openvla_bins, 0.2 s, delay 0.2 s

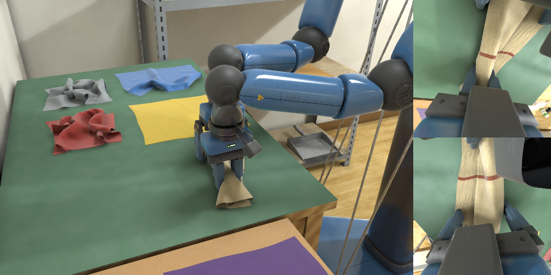R 32 32 927, -3 87 48, -94 14 -31, 92. L 46 95 817, 5 85 52, 94 -22 26, 28. Base. Camera 1312, -2 -86 -50

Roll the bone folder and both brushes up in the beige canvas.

128 128 128 128 128 128 253 128 128 128 128 128 128 60 128 128 128
